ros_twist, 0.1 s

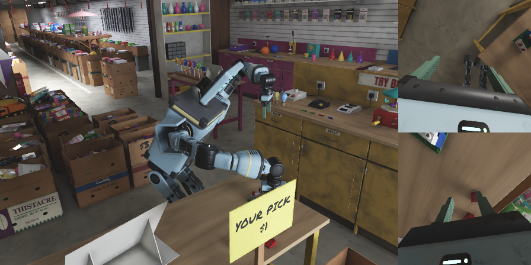R 609 -315 104, -1 1 -100, 95 31 0, 52. L 433 248 362, 1 0 -100, 0 -100 0, 110. Base. Camera 842 -1535 984, -41 83 -38, 90 43 -4

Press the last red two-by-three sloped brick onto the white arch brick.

right_twist: {linear: {x: 0.054, y: -0.235, z: -0.062}, angular: {x: -0.01, y: -0.06, z: 1.18}}
right_gripper: {position: 0.078}
left_twist: {linear: {x: 0.000, y: 0.000, z: 0.000}, angular: {x: 0.00, y: 0.00, z: 0.00}}
left_gripper: {position: 0.110}
cmd_vel: {linear: {x: 0.000, y: 0.000}, angular: {z: 0.00}}
